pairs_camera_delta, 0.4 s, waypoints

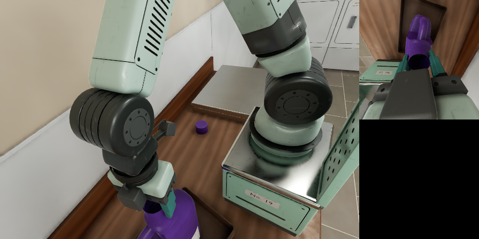R -46 167 372, 15 74 65, -93 -12 34, 49. Camera 629, -15 -75 -64

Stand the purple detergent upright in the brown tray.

position x=+1 y=-1 z=+1 rotation rx=-0.6 ry=+0.1 rz=+0.2 grip=+45
